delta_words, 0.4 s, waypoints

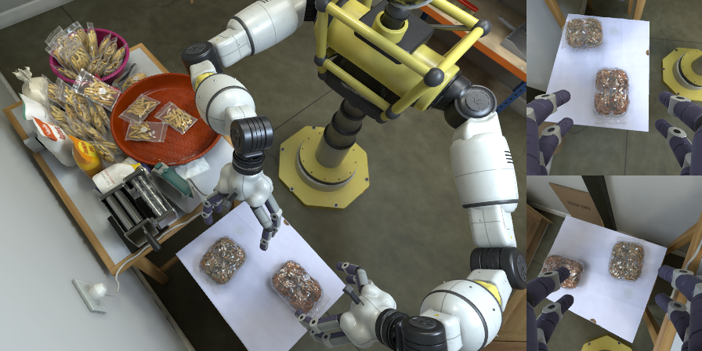R 7 969 301, -5 92 -40, -89 13 43, 166, tips 29 -96 235, 29 95 235, -29 95 235, -29 -95 234. L 277 1012 96, -34 87 35, 69 -1 72, 165, tips 29 95 235, 29 -95 235, -29 -95 235, -29 96 235. Camera 1210, 7 90 44, 100 -8 0

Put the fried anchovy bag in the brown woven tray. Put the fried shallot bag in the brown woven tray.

R left 35 down 97 near 30 tipaway 5 cw 11 tipleft 6 close 1t500501500i500500500m500500500r500500500 L left 21 down 57 away 11 tipnear 1 open 1t500501501i500500500m500500500r500500500
